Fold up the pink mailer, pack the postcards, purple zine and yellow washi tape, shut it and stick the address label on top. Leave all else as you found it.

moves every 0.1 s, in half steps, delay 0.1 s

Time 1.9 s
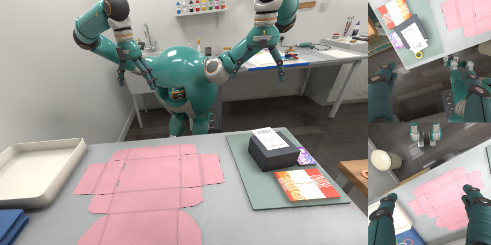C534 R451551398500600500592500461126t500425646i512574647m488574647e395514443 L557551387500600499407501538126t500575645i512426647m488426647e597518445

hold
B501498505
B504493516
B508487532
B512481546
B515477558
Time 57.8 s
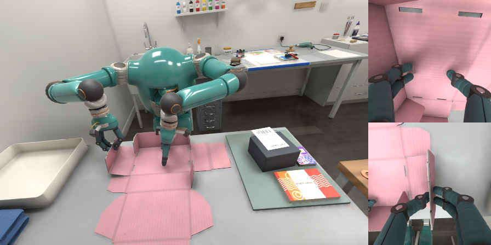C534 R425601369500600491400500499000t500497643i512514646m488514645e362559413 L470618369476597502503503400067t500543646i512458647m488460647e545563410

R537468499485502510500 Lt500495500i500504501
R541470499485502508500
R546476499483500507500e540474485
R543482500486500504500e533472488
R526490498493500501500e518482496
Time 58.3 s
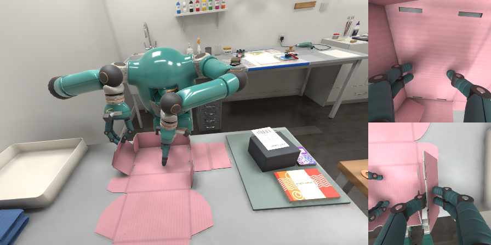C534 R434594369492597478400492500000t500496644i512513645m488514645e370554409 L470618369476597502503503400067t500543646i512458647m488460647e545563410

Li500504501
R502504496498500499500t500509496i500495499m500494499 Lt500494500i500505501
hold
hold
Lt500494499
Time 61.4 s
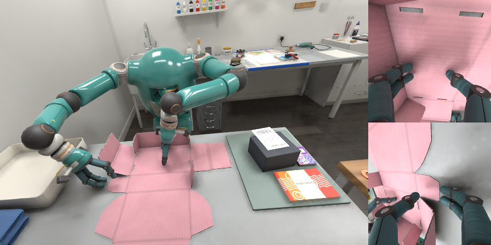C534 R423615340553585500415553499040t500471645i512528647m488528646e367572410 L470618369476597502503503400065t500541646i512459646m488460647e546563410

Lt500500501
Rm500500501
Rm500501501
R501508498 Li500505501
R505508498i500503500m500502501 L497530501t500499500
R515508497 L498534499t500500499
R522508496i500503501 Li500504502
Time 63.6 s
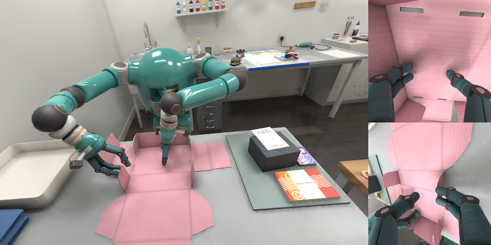C534 R440599340552585500415552498030t500471645i512518644m488518644e378565405 L470618369476597502503503400065t500542646i512459647m488460647e545563410

R544518498i500507502m500507502
R544528498i500509503m500508502
R540538496i500510503m500510502 Li500503501
R538546497i500509502m500510502
R533546497i500506501m500504501 Li500502501
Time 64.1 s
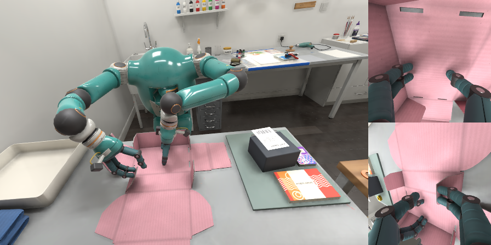C534 R453605340553585500415553499038t500471645i512526647m488526647e386568403 L470618369476597502503503400065t500542646i512459647m488460647e545563410

R526544498i500504500m500501500
R506516497i500503500
R481478492501500503500t500501500i500500499m500498499 Lt500502501
R463460489501500507500t500502499i500497499m500497499
R455466487501500512500t500508498i500492498m500494498 Li500503502
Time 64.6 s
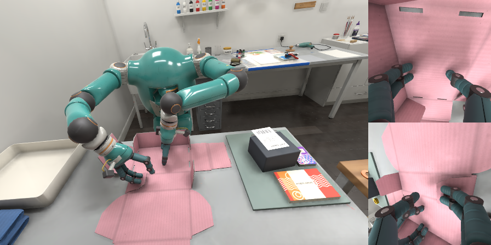C534 R456608340552585501415552499040t500471645i512530647m488528647e387569403 L470618369476597502503503400065t500541646i512459646m488460647e545563410

R452482488499500520500t500513496i500488497m500490497
R455494487499500527500t500516495i500487497m500488497
R465504489500500525500t500513496i500489498m500489498 Lt500503500
R480508492500500521500t500515495i500487497m500487497
R488510493501500516500t500494505i500502503m500503503
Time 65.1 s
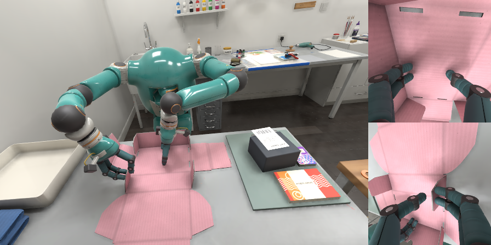C534 R443604337534594500406534499009t500488640i512515644m488514643e390561402 L470618369476597502503503400065t500542646i512459646m488460647e545563410

R494510495500500513500t500494506i500502504m500502504
R494512495501500512500t500495503i500503502m500503502
R496512495501500512500t500510496i500491497m500491497
R496512495501500512500t500521490i500483493m500483493
R496510495501500512500t500501502i500497501m500498501 Lt500503501i500502502
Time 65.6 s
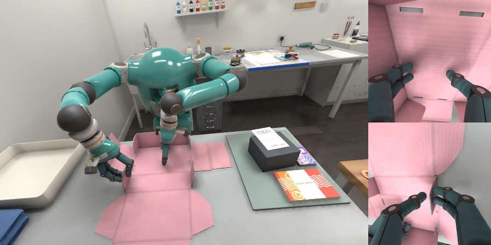C534 R441606337522597500403522499004t500490642i512511645m488511644e394560402 L470618369476597503503504400065t500542645i512459646m488460647e545563410

R495510493499500511500t500495503i500503502m500504502
R495514493499500511500t500503499i500497499m500497499
R496514495501500512500t500516492i500487494m500487495
R496510495501500512500t500520490i500484493m500484493
R497508494500500509500t500516492m500487495 Lt500503501
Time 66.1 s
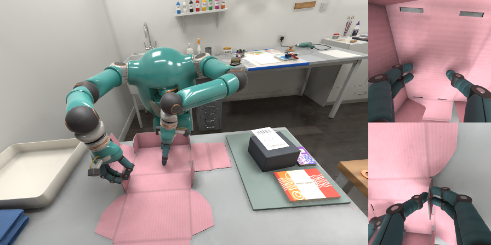C534 R440608336512599500401512499000t500493642i512508644m488508644e398559402 L470618369476597503503503400065t500542645i512459647m488460647e545563410

Rm500487495 Li500501502
hold
Rm500487494
hold
hold
R499504502487500502500
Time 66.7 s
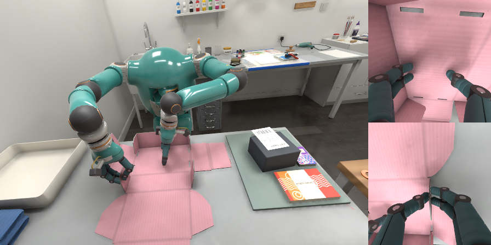C534 R439608336509600500400509499000t500493642i512508645m488508645e399559402 L470618369476597502503503400065t500542646i512460647m488460647e545563410

R500500509473500504500 Li500500502
R499496515468500501500e414488514
R500496518468500501500
R500496521466500500500
R500498522464500499500
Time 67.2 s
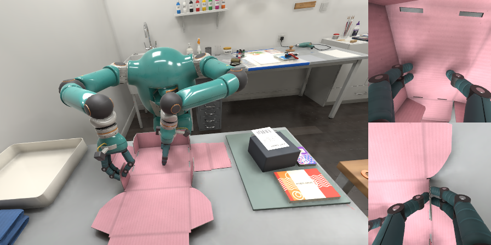C534 R439606339506596474400505497000t500493643i512508645m488508644e382557404 L470618369476597502503503400065t500542646i512459647m488460647e545563410

R499500524464500499500
R499502524466500500500
R500504525467500498500 Li500500501
R499506527467500498500 Lt500504501
R500506530471500499500
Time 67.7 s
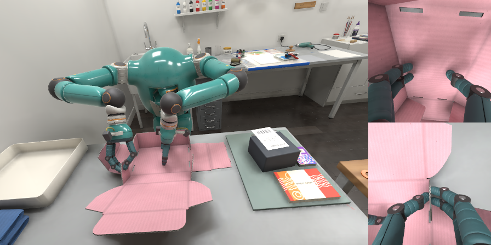C534 R439604345506582443400504496000t500493643i512508645m488508644e369556410 L470618369476597502503503400065t500542646i512459647m488460647e545563410

R499508531479500498500
R499512531487500500500
R498514533493500501500
R498518533
R499522531
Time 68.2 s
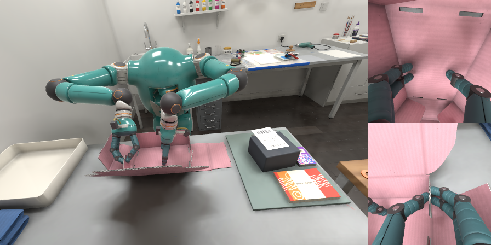C534 R439604353506571430400504495000t500493643i512507644m488508645e363557412 L470618369476597502503503400065t500541646i512459646m488460647e546563410

R499524527e497502501 Lt500505500i500501502
R499526524e497502501
R498526521506500501500
R500526518
R500522513506500501500 Li500500502
